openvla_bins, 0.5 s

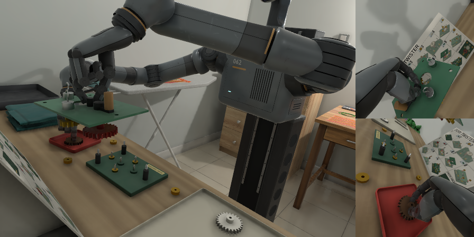R -373 60 911, -12 94 31, 19 33 -92, 3, tips 17 33 124, 25 60 125, 6 45 63, -14 42 57. L -164 -42 488, -10 97 23, 89 -2 45, 0, tips 17 -36 123, 24 -58 124, 6 -45 64, -14 -43 57. Camera 426, 13 -94 -32

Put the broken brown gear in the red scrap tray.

128 126 127 128 128 128 17 125 117 131 129 138 131 128 128 128 128 128 128 128 128 128 128 128 128 0 128 128 128 128 128 128 128 128 128 128 128 128
